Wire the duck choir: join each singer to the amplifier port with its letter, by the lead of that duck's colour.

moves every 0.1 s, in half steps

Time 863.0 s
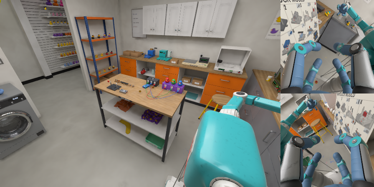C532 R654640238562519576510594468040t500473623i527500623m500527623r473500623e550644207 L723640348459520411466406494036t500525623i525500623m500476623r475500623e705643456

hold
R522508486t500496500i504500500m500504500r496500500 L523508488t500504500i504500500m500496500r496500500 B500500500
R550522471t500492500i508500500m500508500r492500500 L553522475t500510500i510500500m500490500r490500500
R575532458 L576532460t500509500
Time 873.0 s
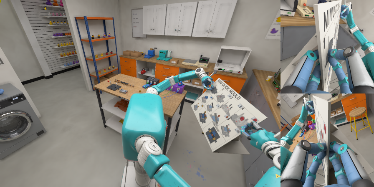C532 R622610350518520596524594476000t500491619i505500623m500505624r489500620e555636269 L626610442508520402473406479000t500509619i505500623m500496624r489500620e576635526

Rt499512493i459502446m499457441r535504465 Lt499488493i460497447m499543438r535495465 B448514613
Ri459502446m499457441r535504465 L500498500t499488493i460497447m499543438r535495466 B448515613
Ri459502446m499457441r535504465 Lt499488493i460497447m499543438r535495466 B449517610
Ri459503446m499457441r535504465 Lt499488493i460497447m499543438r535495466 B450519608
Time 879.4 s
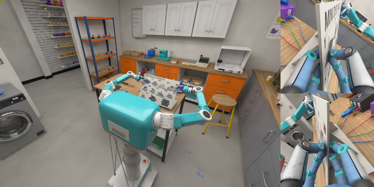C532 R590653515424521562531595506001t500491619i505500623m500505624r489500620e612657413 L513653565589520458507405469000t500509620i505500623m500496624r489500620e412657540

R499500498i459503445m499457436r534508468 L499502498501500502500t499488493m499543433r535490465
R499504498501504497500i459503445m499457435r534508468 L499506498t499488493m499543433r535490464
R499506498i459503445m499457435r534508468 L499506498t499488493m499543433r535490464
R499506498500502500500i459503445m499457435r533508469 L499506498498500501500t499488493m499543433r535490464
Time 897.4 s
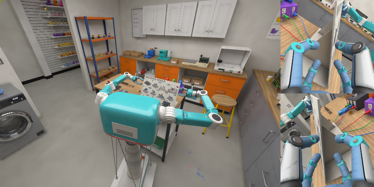C532 R600657506426520564533594509044t500471623i529500623m500529623r471500623e626656402 L501657570589520459506406466044t500529623i529500623m500471623r471500623e414653530

R541476464500512500500 L450474521500490500500
R524454463500524500500 L458454505500478500500
R505434465500532500500 L465436490502466499500
R495424464500538500500e486452425 L467426481502460499500
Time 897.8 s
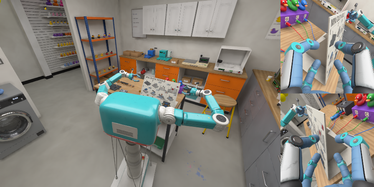C532 R605647499440521577534594502044t500471623i529500623m500529623r471500623e625647389 L492647571595520477512406468044t500529623i529500623m500471623r471500623e399652529

R493422465502540499500 L468420481500458500500
R499422465502540499500e479470435 L473420481500458500500
R499420465500540500500e477462442 L473420481500458500500
R498428469503536501500e478462452 L474430483500464500500e437430468
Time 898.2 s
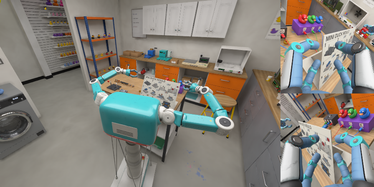C532 R605631492466521592534594491044t500471623i529500623m500529623r471500623e620639375 L486630568598520507521406473044t500529623i529500623m500471623r471500623e380641522

R494442477503528501500 L479444486502472499500
R499462485503518501500 L487464494502484499500
R500484494 L497486499500494500500
L500496500
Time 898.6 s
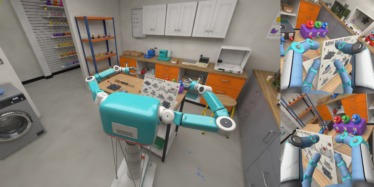C532 R605625490476520595533594489044t500471623i529500623m500529623r471500623e618634370 L483624567596520517524406475044t500529623i529500623m500471623r471500623e374632518

hold
hold
hold
hold
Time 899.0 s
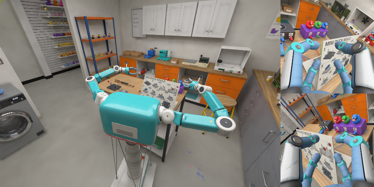C532 R605625490476520595533594489044t500471623i529500623m500529623r471500623e618634370 L483624567596520517524406475044t500529623i529500623m500471623r471500623e374632518

hold
hold
hold
hold
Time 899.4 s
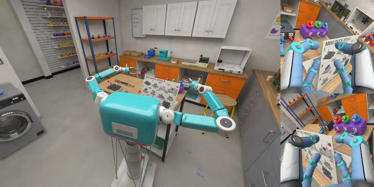C532 R605625490476520595533594489044t500471623i529500623m500529623r471500623e618635370 L483624567596520517524406475044t500529623i529500623m500471623r471500623e374632518

hold
hold
hold
hold
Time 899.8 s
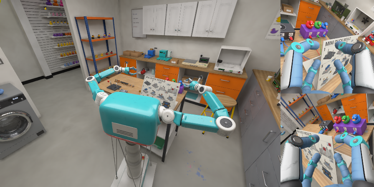C532 R605625490476520595533594489044t500471623i529500623m500529623r471500623e618635370 L483624567596520517524406475044t500529623i529500623m500471623r471500623e374632518

hold
hold
hold
hold
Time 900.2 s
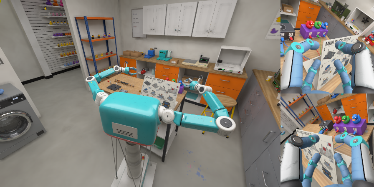C532 R605625490476520595533594489044t500471623i529500623m500529623r471500623e618635370 L483624567596520517524406475044t500529623i529500623m500471623r471500623e374632518

done
